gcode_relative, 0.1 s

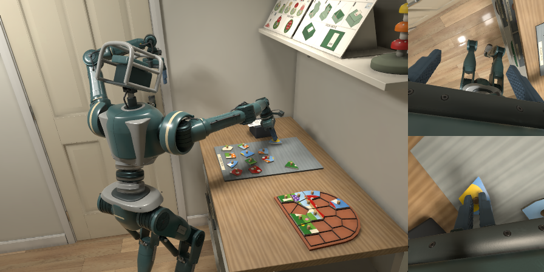R 623 -430 45, 7 -34 -94, -98 -22 1, 11. L 386 158 388, 0 0 -100, 0 -100 0, 110. Base. Camera -866 -915 834, 76 48 -44, 51 -86 -7

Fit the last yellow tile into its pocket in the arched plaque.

T1 G91 G1 X0.0 Y-0.3 Z13.4 A0.0 B0.0 C0.0 S0.0
